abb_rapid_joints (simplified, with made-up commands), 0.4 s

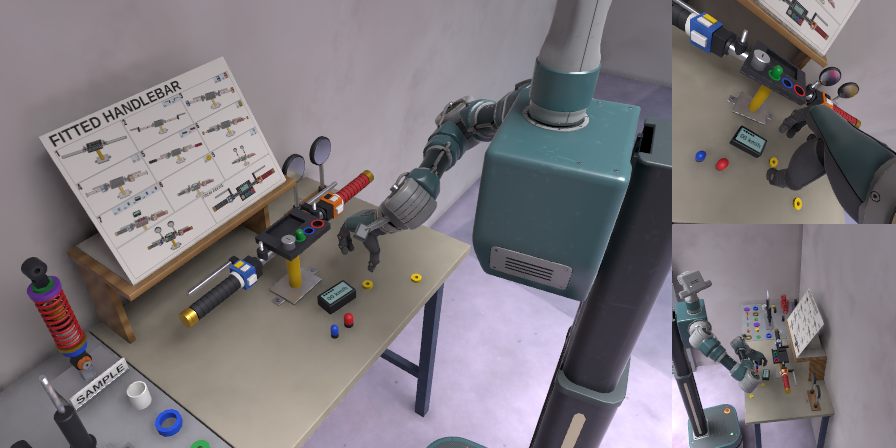R joints 50 42 -91 136 11 -106 109, 374 -84 148, 6 1 -100, 93 -37 5, 58, tips 15 10 124, 24 83 125, 6 83 125, -10 40 66, -21 39 59. Torso joints 770. Base. Camera -6 695 924, 38 -69 -62, -89 -46 -3
MoveAbsJ [49.6,42.2,-90.7,136.1,10.9,-106.4,109.5], v10, fine, tool0;
g_MoveTo 57.6;
Set_thumb [15.0,10.4,124.3];
Set_index [23.7,83.2,125.4];
Set_middle [6.4,82.8,124.8];
Set_ring [-10.0,40.3,65.9];
Set_little [-21.4,39.0,59.1];
Set_torso [769.7];
Set_base [0.0,0.0,0.0];

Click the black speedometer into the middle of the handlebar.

MoveAbsJ [47.0,38.0,-91.1,118.2,10.6,-93.3,106.7], v300, fine, tool0;
g_MoveTo 57.4;
Set_thumb [14.9,10.6,124.3];
Set_index [23.7,82.9,125.4];
Set_middle [6.3,82.9,124.8];
Set_ring [-10.1,40.4,65.8];
Set_little [-21.2,39.1,58.4];
Set_base [0.1,0.1,0.0];
